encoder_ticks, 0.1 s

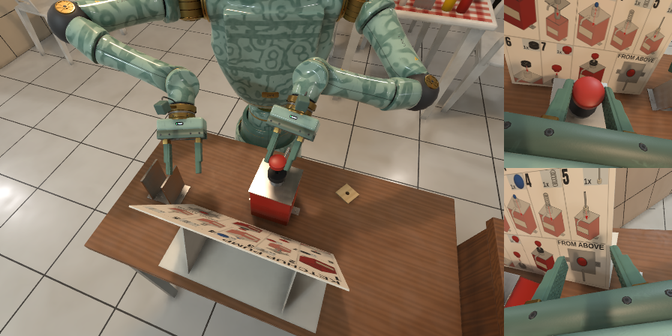R joints 114 54 -121 131 43 -77 -58, 548 -211 194, 83 6 -56, 5 -100 -3, 60. L joints 76 28 -72 122 58 -95 -92, 535 16 213, 70 -35 -62, -44 -90 0, 40. Torso joints 263. Camera 923 -18 732, -58 -4 -81, -4 100 -2
3340,2662,675,3544,2537,1176,1383,60,2911,2371,1233,3436,2710,970,1003,40,263

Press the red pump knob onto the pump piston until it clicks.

3343,2662,676,3542,2540,1178,1381,60,2915,2367,1229,3423,2733,966,999,30,262
